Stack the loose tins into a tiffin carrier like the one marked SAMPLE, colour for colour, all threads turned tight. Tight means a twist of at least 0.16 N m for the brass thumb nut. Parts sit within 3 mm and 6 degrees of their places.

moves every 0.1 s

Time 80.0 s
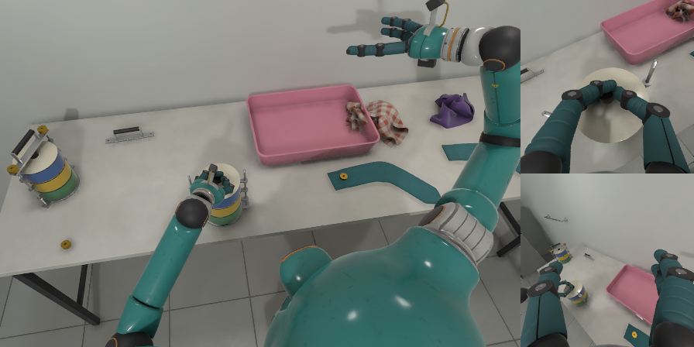C554 R560603415425529560564509576126t500425646i512574647m488574647e643650384 L472703393513556582593521471006t500516645i512505643m488481647e436692280

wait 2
Lt500496499m500508498
L500501500t500499500m500501500
Lt500502500i500498500m500499500
Lt500503500i500497501m500497500
Lt500504500i500495501m500497500
Lt500508500i500486502m500493500
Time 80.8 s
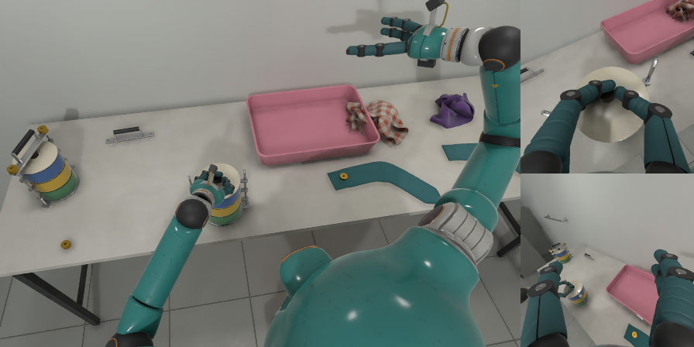C554 R560603415425529560564509576126t500425646i512574647m488574647e643650384 L472703393513556582593521471012t500519645i512503643m488478647e436692280

Lt500516500i500470502m500486499
Li500462501
Lt500508500i500475501m500493499
Li500489501m500499500
hold
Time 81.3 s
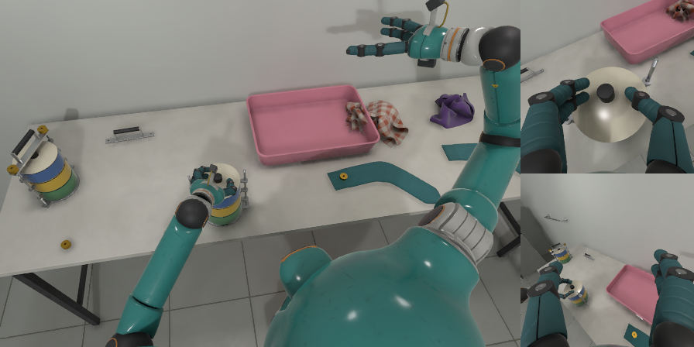C554 R560603415425529560564509576126t500425646i512574647m488574647e643650384 L472703393513556582593521471050t500534645i512467646m488466647e436692280

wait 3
L500499499
L500496497
L501491492
L502484486e492493494
L500478482500499500500t500509500i500491500m500491500e490491492
